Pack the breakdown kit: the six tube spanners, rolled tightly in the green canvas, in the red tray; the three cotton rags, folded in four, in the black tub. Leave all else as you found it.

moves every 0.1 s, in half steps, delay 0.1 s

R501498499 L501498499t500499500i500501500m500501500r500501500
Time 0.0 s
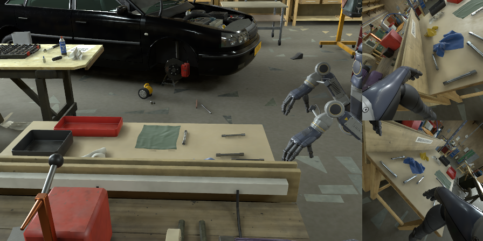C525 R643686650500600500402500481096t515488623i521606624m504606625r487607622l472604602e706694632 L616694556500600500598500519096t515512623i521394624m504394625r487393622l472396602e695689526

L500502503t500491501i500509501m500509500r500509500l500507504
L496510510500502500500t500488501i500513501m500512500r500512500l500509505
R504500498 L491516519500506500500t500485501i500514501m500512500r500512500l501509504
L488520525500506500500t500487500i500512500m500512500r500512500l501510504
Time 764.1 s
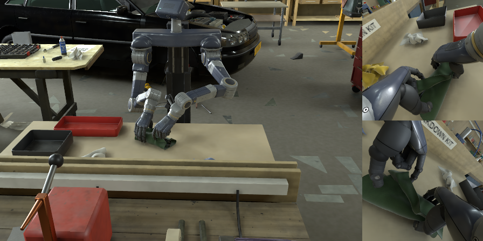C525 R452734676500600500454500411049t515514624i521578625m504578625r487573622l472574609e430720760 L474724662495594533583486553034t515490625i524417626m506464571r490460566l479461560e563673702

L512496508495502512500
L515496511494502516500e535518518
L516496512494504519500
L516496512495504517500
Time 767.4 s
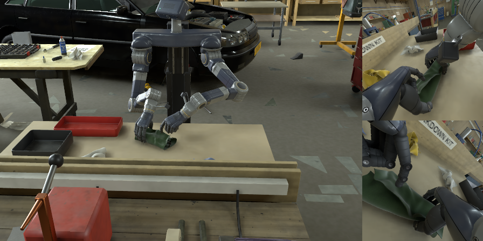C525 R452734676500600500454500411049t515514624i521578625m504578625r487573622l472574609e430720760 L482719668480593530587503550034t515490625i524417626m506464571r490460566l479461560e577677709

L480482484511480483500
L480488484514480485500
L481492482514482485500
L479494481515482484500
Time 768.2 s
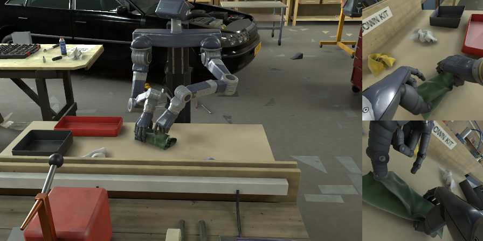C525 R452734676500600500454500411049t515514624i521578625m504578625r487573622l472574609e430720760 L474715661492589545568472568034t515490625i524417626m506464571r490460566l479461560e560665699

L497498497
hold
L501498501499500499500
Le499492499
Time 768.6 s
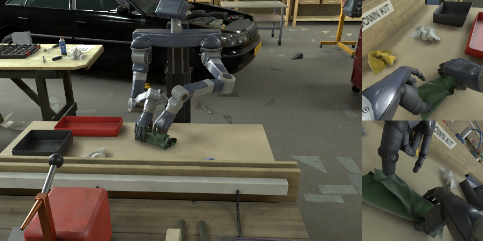C525 R452734676500600500454500411049t515514624i521578625m504578625r487573622l472574609e430720760 L473714660492588546565470569034t515490625i524417626m506464571r490460566l479461560e559664699

hold
hold
Lm500500506
Lm500498508
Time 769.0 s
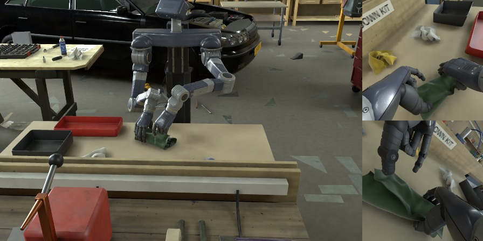C525 R452734676500600500454500411049t515514624i521578625m504578625r487573622l472574609e430720760 L473715660493588546565470569034t515490625i524417626m506464571r490460566l479461560e559663699

Lm500498508
Lm500498508
Lm500497508
Lm500497508
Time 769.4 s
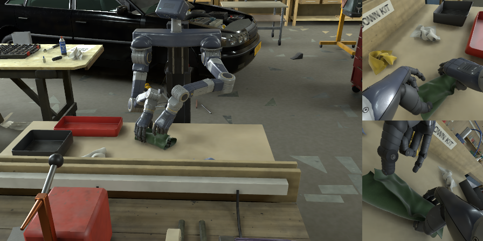C525 R452734676500600500454500411049t515514624i521578625m504578625r487573622l472574609e430720760 L473715660492588546565470569035t515490625i524417626m505462582r490460566l479461560e559663699

Lm500496508
Lm500496508
Lm500495507
Lm500495507
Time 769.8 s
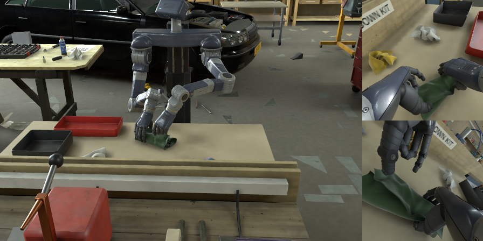C525 R452734676500600500454500411049t515514624i521578625m504578625r487573622l472574609e430720760 L473715660492588546565470569038t515490625i524417626m506457593r490460566l479461560e559663699

Lm499494507
Lm499494507
L500500503m499493507
L496506499506496497500m499493506
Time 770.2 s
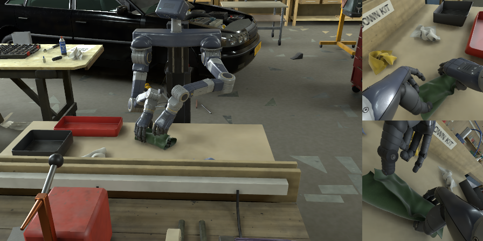C525 R452734676500600500454500411049t515514624i521578625m504578625r487573622l472574609e430720760 L473715660492588546565470569041t515490625i524417626m505450602r490460566l479461560e559663699

L494512495511492491500m500492506
L490516491515490487500m500492506
L488520489518488484500m500491505
L488524492515488484500m500491505
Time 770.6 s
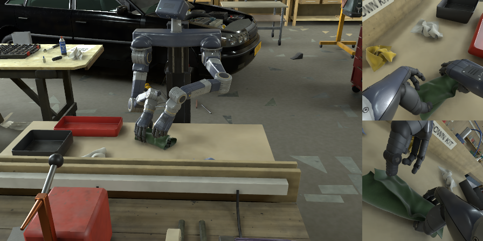C525 R452734676500600500454500411049t515514624i521578625m504578625r487573622l472574609e430720760 L471718658496584554558459570046t515490625i524417626m504440610r490460566l479461560e549662698

L491524495512490487500m500491505
L494526497511492491500m500493504
L497526500508494494500m500494504
L499526501505496494500m500496503
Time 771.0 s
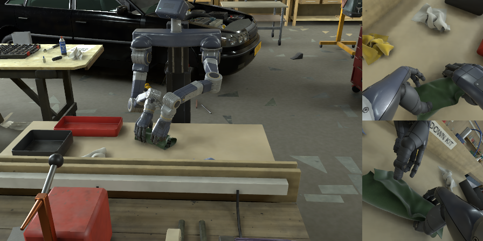C525 R452734676500600500454500411049t515514624i521578625m504578625r487573622l472574609e430720760 L470723657499579562549447569051t515490625i524417626m504429616r490460566l479461560e539663698

L500522503504498496500m500496503
L500516503503498497500m500497503
L500510503503498497500m500497503
Lm500497503
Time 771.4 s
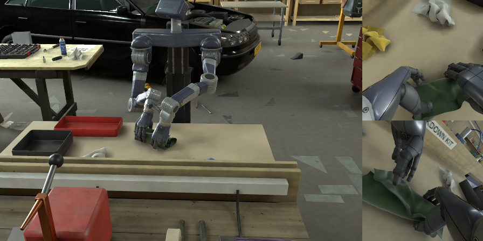C525 R452734676500600500454500411049t515514624i521578625m504578625r487573622l472574609e430720760 L469728657500577564546443568054t515490625i524417626m504424621r490460566l479461560e535664699

Lm500497503
Lm500496502
Lm500496502
hold
L500500503
L502500504
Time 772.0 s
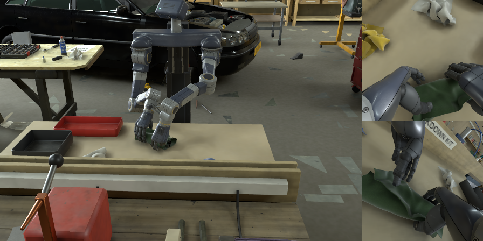C525 R452734676500600500454500411049t515514624i521578625m504578625r487573622l472574609e430720760 L469728657500576565546442568057t515490625i524417626m504417625r490460566l479461560e535664699

L503500508
L506498511
L508498512500502500500
L508500512
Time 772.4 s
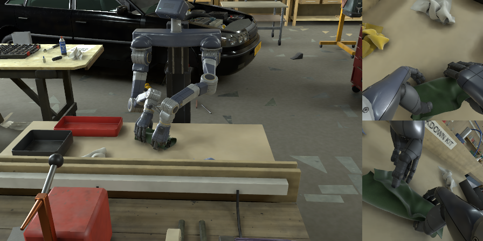C525 R452734676500600500454500411049t515514624i521578625m504578625r487573622l472574609e430720760 L470728659501576565546442568057t515490625i524417626m504417625r490460566l479461560e537665698

L506500514
L508498515
L509498514497500500500e520498496
L508500512e513498495
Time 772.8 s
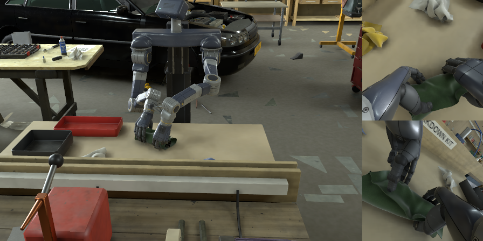C525 R452734676500600500454500411049t515514624i521578625m504578625r487573622l472574609e430720760 L471728661501577564546443568057t515490625i524417626m504417625r490460566l479461560e542665698

L506498511e510500498
L505498513500502500500e504502498
L505500510e501502499
hold
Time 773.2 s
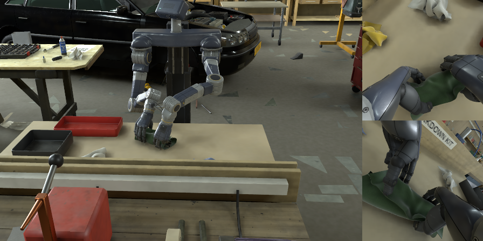C525 R452734676500600500454500411049t515514624i521578625m504578625r487573622l472574609e430720760 L472728663502577564547443568058t515490625i524417626m504417625r490460566l479461560e544665698

hold
hold
hold
L502498504
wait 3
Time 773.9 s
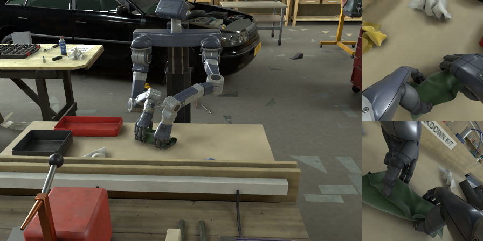C525 R452734676500600500454500411049t515514624i521578625m504578625r487573622l472574609e430720760 L472728663502577564547443568058t515490625i524417626m504417625r490460566l479461560e545665698

L503496503503500497500
L501494501505498494500
L497494500507498493500
L499494501507500493500
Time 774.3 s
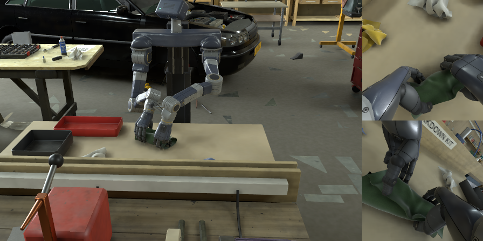C525 R452734676500600500454500411049t515514624i521578625m504578625r487573622l472574609e430720760 L473728663504575566544439566058t515490625i524417626m504417625r490460566l479461560e541664698

L500494503505500494500
L503494506503498494500
L503494508501498496500
L505496510
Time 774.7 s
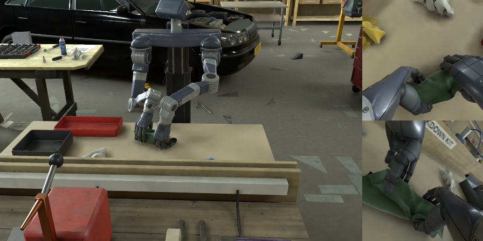C525 R452734676500600500454500411049t515514624i521578625m504578625r487573622l472574609e430720760 L473727664506573568541436565058t515490625i524417626m504416625r490460566l479461560e538663698

hold
hold
hold
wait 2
L502498504500498500500
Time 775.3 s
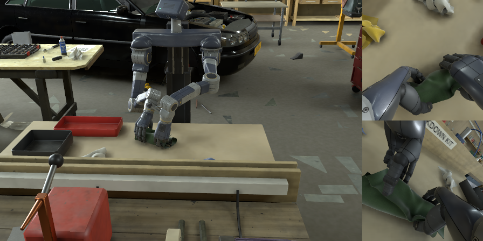C525 R452734676500600500454500411049t515514624i521578625m504578625r487573622l472574609e430720760 L473727664506573569541435565058t515490625i524417626m504417625r490460566l479461560e539663698

L505496507
L505496510499496499500
L505496510499494499500
L505496510
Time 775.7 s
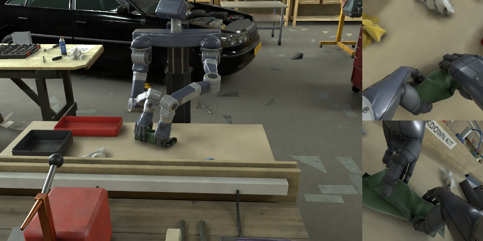C525 R452734676500600500454500411049t515514624i521578625m504577625r487573622l472574609e430720760 L473726665505573568539436566058t515490625i524417626m504416625r490460566l479461560e542663698

L505498510500496500500
L503498508499496499500
Rr500499500
L502498504
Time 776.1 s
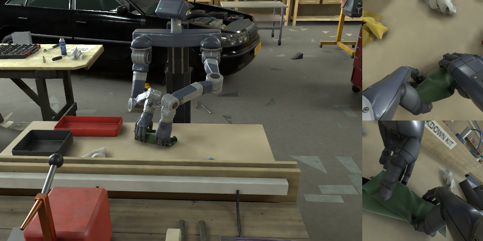C525 R452734676500600500454500411049t515514624i521578625m504577625r487573622l472574609e430720760 L474726666504573568536436568058t515490625i524417626m504416625r490460566l479461560e544663698

hold
hold
L502500504497500503500
L502500504493498505500
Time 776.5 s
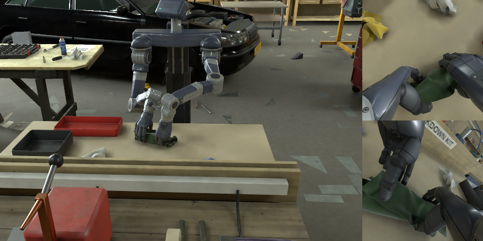C525 R452734676500600500454500411049t515514624i521578625m504577625r487572622l472574609e430720760 L474726667503574567537437568058t515490625i524417626m504417625r490460566l479461560e545664698

L502502504490498505500
L503504503489500506500
L503504503488500508500
L503504506486500509500
